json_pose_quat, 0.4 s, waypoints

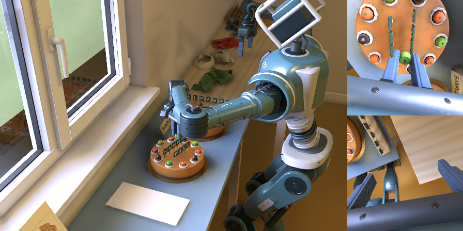R 338 -319 304, 0 0 -100, 0 -100 0, 110. L 384 273 143, 1 0 -100, 94 -34 1, 20. Base. Camera -308 1497 1070, 43 -74 -51, -87 -50 -1
{"right": {"position": [0.338, -0.319, 0.304], "rotation": [0.000, 1.000, 0.000, 0.000], "gripper": 0.110}, "left": {"position": [0.384, 0.273, 0.143], "rotation": [0.002, 0.819, 0.574, 0.005], "gripper": 0.020}, "base": [0.000, 0.000, 0.000]}

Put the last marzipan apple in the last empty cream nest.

{"left": {"position": [0.395, 0.125, 0.142], "rotation": [0.003, 0.819, 0.574, -0.001], "gripper": 0.018}}
